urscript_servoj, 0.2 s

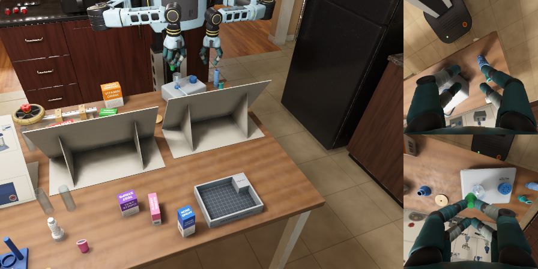R joints 95 46 -85 112 -84 97 144, 430 -148 1083, 0 -1 -100, -22 98 -1, 7, tips 18 -11 130, 19 12 130, -19 6 129, -19 -6 129. L joints 85 38 -88 127 -94 91 148, 341 78 1011, 0 0 -100, 52 86 0, 34, tips 19 25 131, 19 -25 131, -19 -25 131, -19 25 130. Torso joints 756. Base. Camera 1576 -543 1731, -68 32 -66, 40 91 3
servoj([1.6589, 0.7962, -1.4826, 1.9492, -1.4614, 1.6930, 2.5151]) # right
rq_move(239) # right
set_thumb([0.018, -0.011, 0.130]) # right
set_index([0.019, 0.012, 0.130]) # right
set_middle([-0.019, 0.006, 0.129]) # right
set_ring([-0.019, -0.006, 0.129]) # right
servoj([1.4874, 0.6604, -1.5366, 2.2150, -1.6390, 1.5938, 2.5807]) # left
rq_move(177) # left
set_thumb([0.019, 0.025, 0.131]) # left
set_index([0.019, -0.025, 0.131]) # left
set_middle([-0.019, -0.025, 0.131]) # left
set_ring([-0.019, 0.025, 0.130]) # left
set_torso([0.756])
set_base([0.000, 0.000, 0.0000])

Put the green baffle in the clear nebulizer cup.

servoj([1.6393, 0.7157, -1.5022, 1.8907, -1.4948, 1.6601, 2.5326]) # right
rq_move(255) # right
set_thumb([0.018, -0.003, 0.127]) # right
set_index([0.019, 0.000, 0.126]) # right
set_middle([-0.019, 0.001, 0.126]) # right
set_ring([-0.019, 0.000, 0.126]) # right
servoj([1.4880, 0.6600, -1.5409, 2.2156, -1.6405, 1.5895, 2.5818]) # left
set_thumb([0.018, 0.026, 0.131]) # left
set_index([0.019, -0.025, 0.130]) # left
set_torso([0.757])
